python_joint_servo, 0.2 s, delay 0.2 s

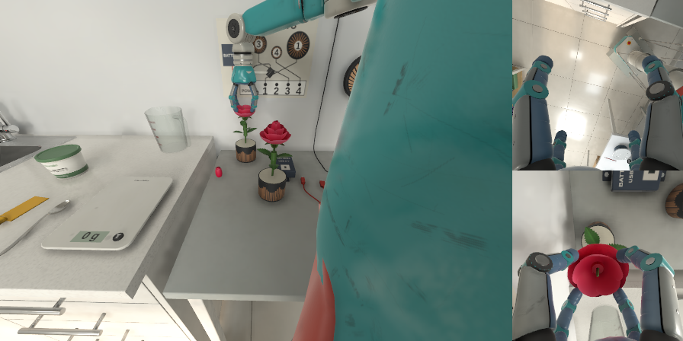R joints 59 77 -68 60 97 -79 -80, 480 -604 1064, 0 -1 -100, 26 96 -1, 64, tips 0 -39 123, 38 0 123, 0 38 123, -38 0 123. L joints 99 59 -56 97 -67 113 -24, 412 214 1366, 0 0 -100, 0 -100 0, 126, tips 0 73 123, 73 0 123, 0 -73 123, -73 0 123. Torso joints 608. Base. Head -59 34. Camera 121 -76 1221, 42 -71 -57, -86 -51 0
right.servo_j([1.031, 1.340, -1.189, 1.045, 1.685, -1.372, -1.393])
right.gripper.move(0.064)
right.move_thumb(0.000, -0.039, 0.123)
right.move_index(0.038, 0.000, 0.123)
right.move_middle(0.000, 0.038, 0.123)
right.move_ring(-0.038, 0.000, 0.123)
left.servo_j([1.735, 1.038, -0.985, 1.692, -1.166, 1.966, -0.415])
left.gripper.move(0.126)
left.move_thumb(0.000, 0.073, 0.123)
left.move_index(0.073, 0.000, 0.123)
left.move_middle(0.000, -0.073, 0.123)
left.move_ring(-0.073, 0.000, 0.123)
torso.move(0.608)
base.move(0.000, 0.000, 0.000)
head.move(-1.038, 0.600)

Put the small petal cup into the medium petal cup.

right.servo_j([1.054, 1.359, -1.179, 1.057, 1.685, -1.407, -1.390])
right.gripper.move(0.066)
right.move_thumb(0.000, -0.040, 0.123)
right.move_index(0.040, 0.000, 0.123)
right.move_middle(0.000, 0.040, 0.123)
right.move_ring(-0.040, 0.000, 0.123)
left.servo_j([1.735, 1.039, -0.985, 1.693, -1.166, 1.966, -0.414])
